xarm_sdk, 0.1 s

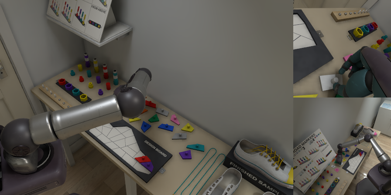R 480 285 44, 0 0 -100, -76 64 0, 11, tips 15 29 125, 15 65 126, 7 44 74, -10 40 66, -22 39 60. Camera 208 -582 955, 31 65 -69, 90 -43 1
arm.set_servo_cartesian([479.6, 284.5, 43.9, 179.8, 0.0, -130.1])
arm.set_gripper_position(94)
arm.move_thumb(15.3, 28.8, 124.7)
arm.move_index(15.4, 64.9, 125.5)
arm.move_middle(6.6, 43.7, 73.9)
arm.move_ring(-10.1, 40.4, 66.0)
arm.move_little(-21.6, 39.5, 59.5)

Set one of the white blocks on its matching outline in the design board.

arm.set_servo_cartesian([480.4, 284.0, 29.9, 179.8, 0.0, -130.1])
arm.set_gripper_position(25)
arm.move_thumb(15.3, 34.7, 124.7)
arm.move_index(15.4, 60.0, 125.5)
arm.move_middle(6.5, 43.6, 73.7)
arm.move_ring(-10.4, 40.5, 65.5)
arm.move_little(-21.4, 39.5, 59.6)
